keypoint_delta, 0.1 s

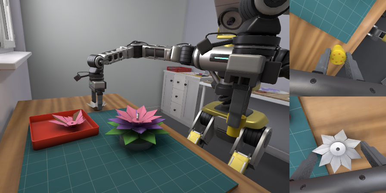R -223 265 766, 0 100 0, -52 0 86, 98. L 191 114 298, 0 100 0, 66 0 75, 32. Base. Camera 1057, 2 26 96, 100 -7 0

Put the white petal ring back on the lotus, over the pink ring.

R500499500498500504502500496 L500500500480500477521500524 B500500500
